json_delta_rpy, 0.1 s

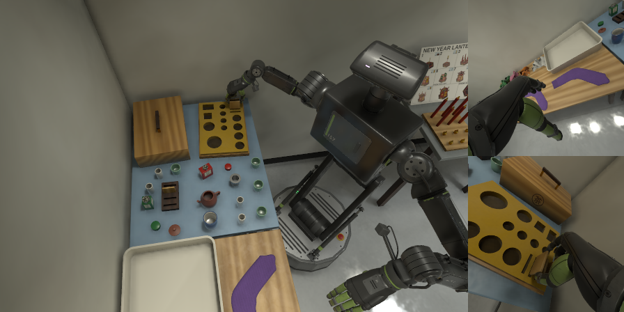R 118 -601 91, 2 -1 -100, 84 -54 2, 31, tips 15 15 124, 15 78 125, 6 45 63, -10 43 56, -22 41 51. L 434 337 344, -1 1 -100, -96 29 1, 96, tips 15 12 123, 21 -106 124, 4 -106 125, -13 -107 122, -28 -104 102. Base. Camera 773 257 1236, -33 -43 -84, -80 60 0

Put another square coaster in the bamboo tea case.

{"right": {"position": {"x": -1.3, "y": 0.6, "z": -0.2}, "rotation": {"roll": -0.7, "pitch": -0.9, "yaw": 0.0}, "grip": 0.17}}
